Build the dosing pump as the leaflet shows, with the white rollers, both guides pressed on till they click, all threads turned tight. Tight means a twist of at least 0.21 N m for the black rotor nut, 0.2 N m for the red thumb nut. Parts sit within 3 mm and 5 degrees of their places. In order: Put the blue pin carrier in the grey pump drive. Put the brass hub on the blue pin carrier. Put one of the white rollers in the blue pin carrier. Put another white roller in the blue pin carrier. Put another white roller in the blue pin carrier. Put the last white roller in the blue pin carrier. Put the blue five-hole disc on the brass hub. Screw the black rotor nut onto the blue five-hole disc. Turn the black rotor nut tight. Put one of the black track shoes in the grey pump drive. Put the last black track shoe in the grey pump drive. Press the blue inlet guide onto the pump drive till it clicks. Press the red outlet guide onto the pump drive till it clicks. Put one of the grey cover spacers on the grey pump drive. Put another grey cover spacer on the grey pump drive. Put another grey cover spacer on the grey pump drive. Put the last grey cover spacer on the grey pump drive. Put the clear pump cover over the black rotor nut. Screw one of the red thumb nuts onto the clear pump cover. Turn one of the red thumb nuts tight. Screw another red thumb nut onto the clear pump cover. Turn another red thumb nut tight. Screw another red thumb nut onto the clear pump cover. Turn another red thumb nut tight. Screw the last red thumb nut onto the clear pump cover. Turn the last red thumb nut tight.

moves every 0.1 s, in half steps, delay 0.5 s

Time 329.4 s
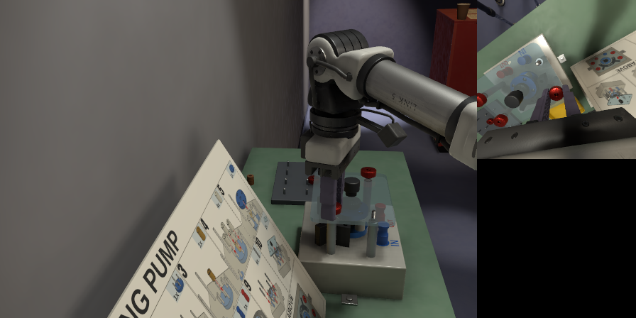C524 R530593405500600500445500417024e582551332

hold
hold
R500500500500454500500
R500500500500408500500
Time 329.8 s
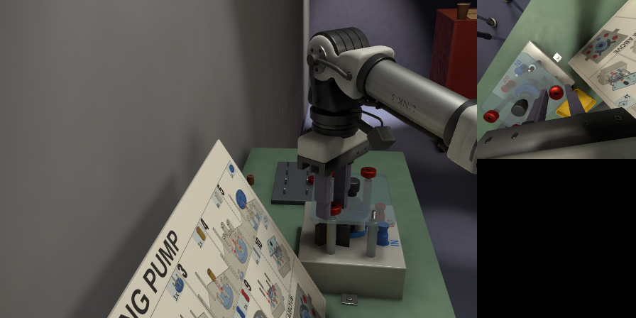C524 R530592405500600500430500429033e581553332

R500500500500388500500
R500500500500386500500
R500500500500386500500
R500500500500388500500
R500500500500388500500e509462504
R500500500500388500500
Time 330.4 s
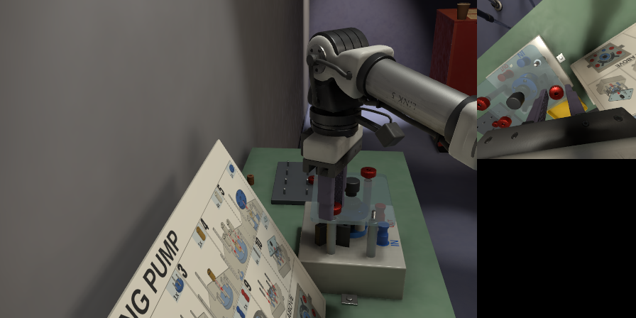C524 R530592405500600500456500410033e582551332

R500500500500388500500
R500500500500386500500
R502500499500386500500
R502500499501388502500
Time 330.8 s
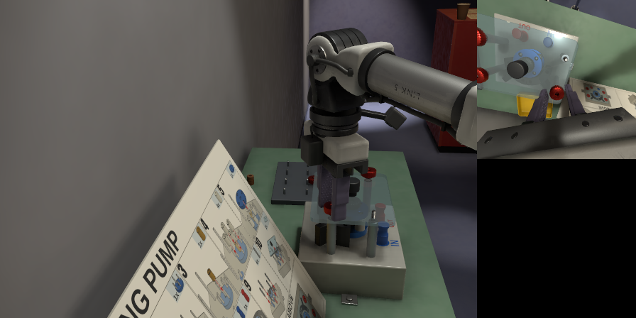C524 R530592405500600500528500404033e583545332

R500500500501388502500e504492501
R500500500500386500500e499504498
R498500501500386500500e497512497
R500500500500388500500
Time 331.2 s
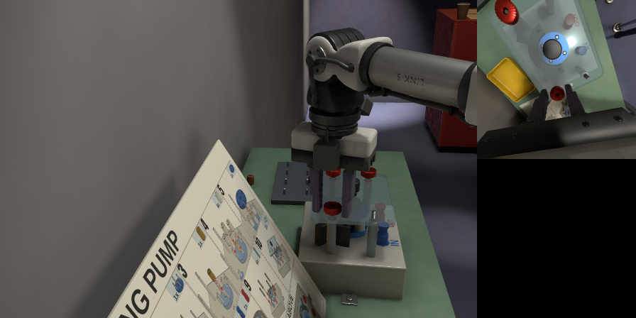C524 R529592405500600500590500456033e585537334

R501500502500388500500e499504498
R500500500500386500500e500500500
R500500500500386500500e499504498
R500500500498388501500e500500500
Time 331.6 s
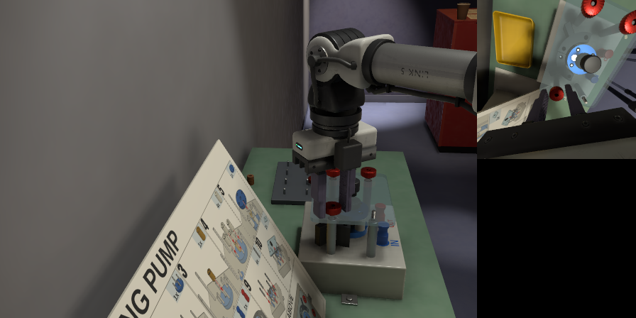C524 R530592405500600500588500547033e586533334

R500500500498388501500e501496502
R500500500500386500500e500502500
R500500500500386500500e502494499
R500500500500388500500e498506499
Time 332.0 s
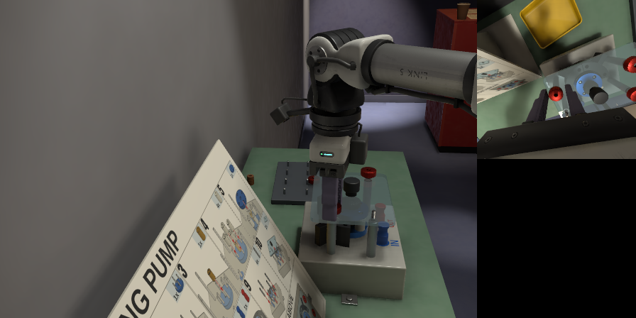C524 R530592405500600500525500597033e586534334

R500500500498388501500e500498500
R500500500498388501500
R500500500500386500500
R501500502500394500500
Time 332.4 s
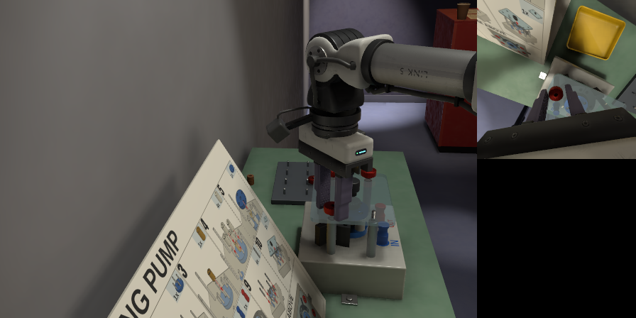C524 R530592405500600500444500583033e586534334

R500500500500434500500
R500500500500476500500
hold
R500500500500500500467
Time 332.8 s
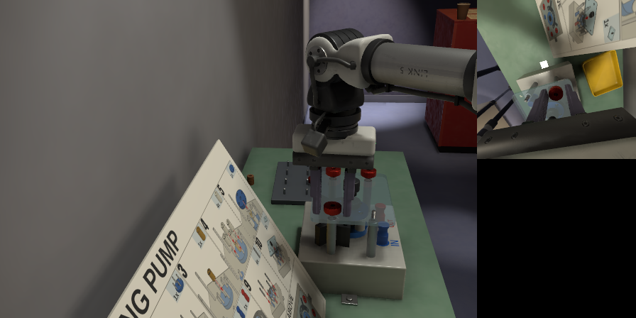C524 R529592405500600500401500515033e587531335

hold
hold
hold
hold
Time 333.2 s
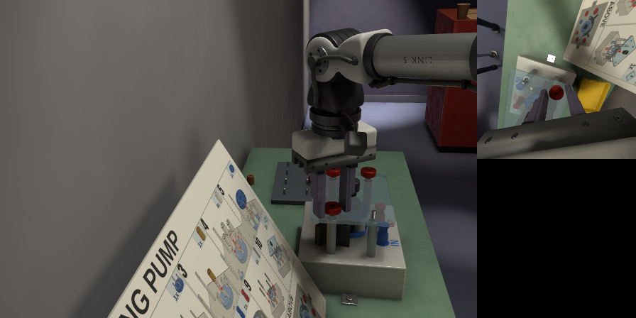C524 R529592405500600500406500465033e589525336

hold
hold
hold
R500500500500546500500e495524491
R500500500500592500500
